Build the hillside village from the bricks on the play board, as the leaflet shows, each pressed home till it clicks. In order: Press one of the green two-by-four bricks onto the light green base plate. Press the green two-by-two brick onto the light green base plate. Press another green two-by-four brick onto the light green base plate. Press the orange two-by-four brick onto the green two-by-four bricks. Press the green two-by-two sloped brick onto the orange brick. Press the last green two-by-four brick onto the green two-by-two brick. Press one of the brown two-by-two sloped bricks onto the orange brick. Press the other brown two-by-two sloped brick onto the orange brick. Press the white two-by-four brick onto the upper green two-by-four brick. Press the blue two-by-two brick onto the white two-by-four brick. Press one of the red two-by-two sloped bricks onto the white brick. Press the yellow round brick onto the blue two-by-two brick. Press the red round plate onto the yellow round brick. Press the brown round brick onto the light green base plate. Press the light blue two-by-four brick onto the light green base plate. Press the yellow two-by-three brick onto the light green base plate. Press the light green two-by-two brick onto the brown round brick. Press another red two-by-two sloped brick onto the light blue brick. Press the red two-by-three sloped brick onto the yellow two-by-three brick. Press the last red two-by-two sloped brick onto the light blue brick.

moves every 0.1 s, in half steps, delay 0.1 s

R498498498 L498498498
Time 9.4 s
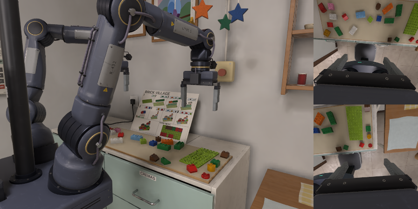C510 R539533429500600500579500439110e480464378 L456523484500600500579500439110e378462472

R498512498
R498532500
R496550500 L496500500
R496560498
R498556498
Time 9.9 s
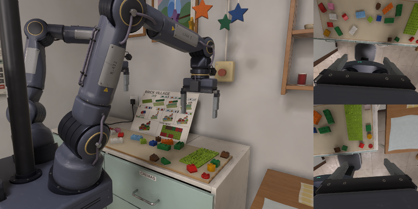C510 R539541429500600500579500439110e481464379 L456523484500600500579500439110e378462472

R498542500
R498524500
hold
hold
hold
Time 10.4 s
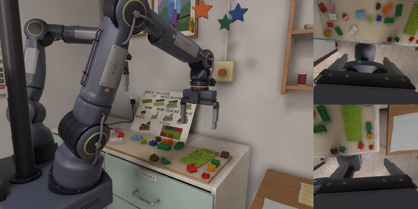C510 R539550429500600500579500439110e483465381 L455523484500600500579500439110e378462472

hold
hold
R496496498
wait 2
R496498500
hold
B500500501
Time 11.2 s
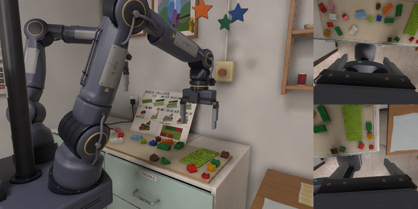C510 R539549429500600500579500439110e482465381 L456523484500600500579500439110e378462472

B500503509
B500507524
B500512540
B500516552
B500519562
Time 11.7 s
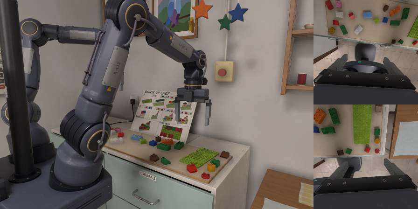C510 R534549443500600500584500446110e482465388 L446523490499600500584500446110e372462472

B499520568
B499521570
L500498496 B499520569
B500518563
B500516556
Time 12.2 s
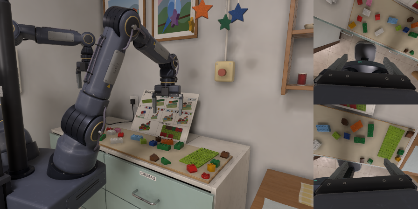C510 R511549480500600500595500469110e475465414 L414523504500600500595500469110e348462468

B500513542
B500509527
B500504512
hold
hold
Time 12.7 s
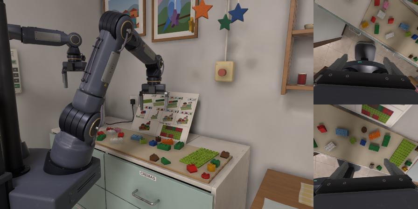C510 R498549495500600500598500480110e468465427 L399523508500600500598500479110e335462464

hold
hold
R518520501500506500460 L472510502
R542542501500512500460 L444522504
R560562502500518500460 L422532508
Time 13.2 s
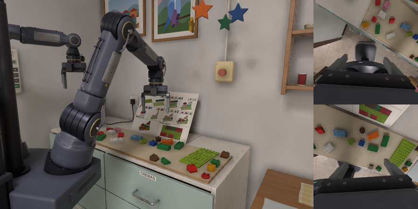C510 R502552495500600500597500477110e469465428 L396524508500600500598500479110e334462463

R568572503500520498500 L411538510
R574576503502522498500 L405542511
R576576502502522498460 L402542509
R570570503502520498460 L406540509
R564564503500518500469 L405540511
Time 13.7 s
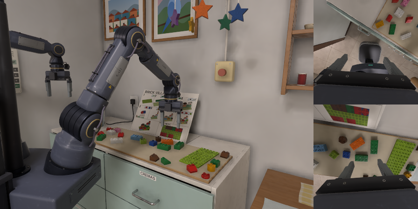C510 R521572496500600500591500459070e477472443 L372535512500600500598500479110e320462457

R550548502500514500500 L405540511
R534534502502510498500 L404540509
R516516499502506498500 L408538509
L420532508
L436526507
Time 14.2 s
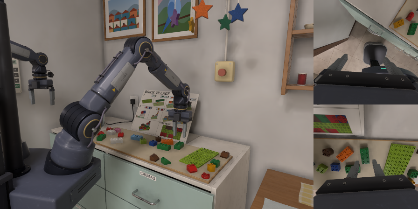C510 R531582497500600500586500450041e484480451 L348546515500600500598500479110e313463450

L456518503
L476510502
hold
hold
L500498498
hold
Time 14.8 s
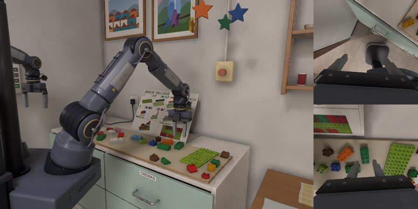C510 R531582497500600500586500450041e484480451 L340550516500600500598500479110e312463449

hold
L498498496
hold
hold
L498498498
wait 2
R498534502500496500500
R498564504500494500500
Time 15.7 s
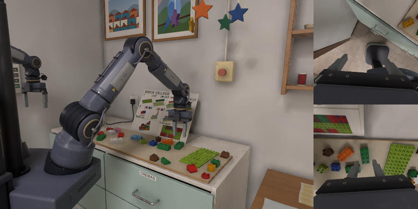C510 R531582497500600500586500450041e484480451 L340549516500600500598500479110e312463448

R498562502
R498536500
R498520498
R498512498
R498506498
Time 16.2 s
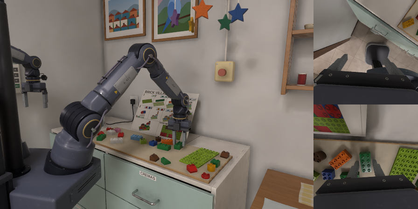C510 R531595498500600500588500452041e487485456 L340549516500600500598500479110e312463448

hold
R500498498
hold
hold
hold
R498498498500500500460
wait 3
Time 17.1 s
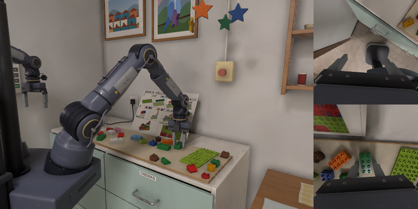C510 R530595498500600500588500452040e487486456 L340549516500600500598500479110e312463448

hold
hold
R506490494
R515472485500504500500
R532464468500512500500
R552470446500518500500
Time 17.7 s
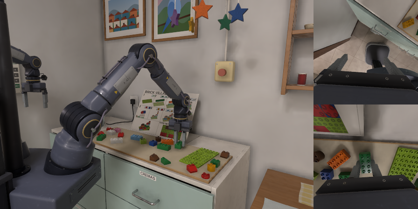C510 R532593496500600500587500451031e487485455 L340549516500600500598500479110e312463448

R565484435500522500500
R566490437500522500500
R554496446500518500500
R539502461500512498500
R522504476500508498500
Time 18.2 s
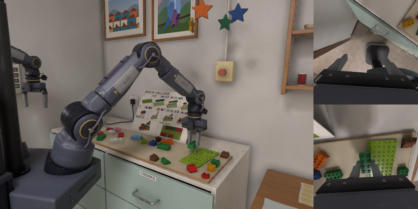C510 R547589482500600500577500436031e492485449 L340549516500600500598500479110e312463448

R509500489
L498500498
hold
hold
R496510498
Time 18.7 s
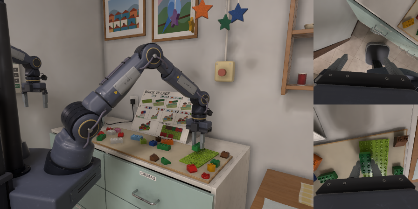C510 R551590479500600500575500434031e493486448 L340549516500600500598500479110e312463448

R496520498500500502500
R496518498
R498510500
hold
hold
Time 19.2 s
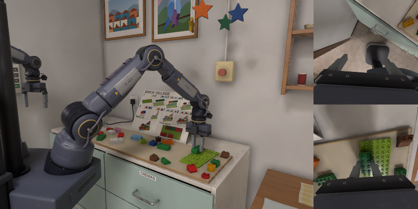C510 R550593478500600500575500433031e494488449 L340549516500600500598500479110e312463448

hold
R498518500502500500500
R498530498
R498530498500500500500
R498526498
R498514500
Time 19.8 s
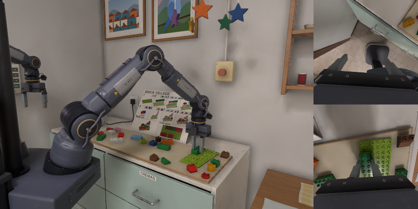C510 R550594478500600500575500433031e495489449 L339549516500600500598500479110e312463448

R498504500
R498500498
hold
hold
R498500500500500502510
hold
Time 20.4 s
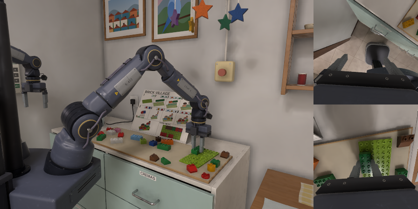C510 R550594478500600500575500433031e495488449 L340549516500600500598500479110e312463448

hold
hold
R500492496
R499466490
R504442478
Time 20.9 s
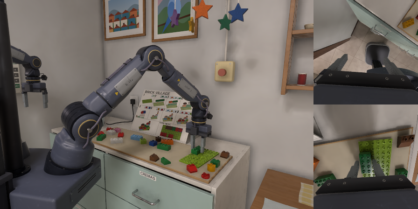C510 R550593478499600500575501433041e495488449 L340549516500600500598500479110e312463448

R522450440500496498500
R539474403500492500500
R544496391500492500500
R543506395500494500500
R530512422500494500500
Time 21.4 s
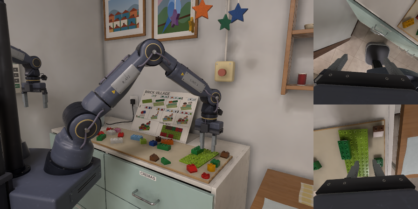C510 R558585458500600501578501437041e495484439 L340549516500600500598500479110e312463448

R520514444
R508508473
hold
R498498498
hold
R500502498
